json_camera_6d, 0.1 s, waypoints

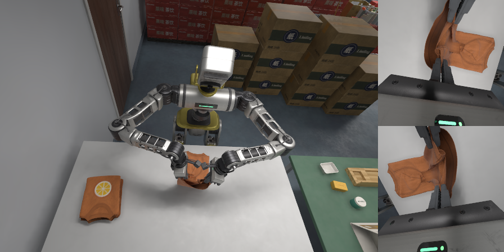R -16 242 940, 19 68 71, -8 73 -67, 3. L 86 260 939, -40 59 70, 9 -73 67, 4. Base. Camera 1892, 10 -61 -78
{"right": {"position": [-0.016, 0.242, 0.940], "rotation": [0.978, -0.069, -0.194, -0.082, 0.734, -0.674], "gripper": 0.003}, "left": {"position": [0.086, 0.260, 0.939], "rotation": [-0.910, -0.333, -0.246, 0.086, -0.733, 0.675], "gripper": 0.004}, "base": [0.000, 0.000, 0.000]}

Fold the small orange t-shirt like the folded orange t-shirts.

{"right": {"position": [-0.016, 0.242, 0.940], "rotation": [0.979, -0.067, -0.195, -0.083, 0.736, -0.672], "gripper": 0.001}, "left": {"position": [0.087, 0.260, 0.940], "rotation": [-0.909, -0.333, -0.252, 0.083, -0.735, 0.673], "gripper": 0.002}, "base": [-0.031, 0.000, 0.000]}
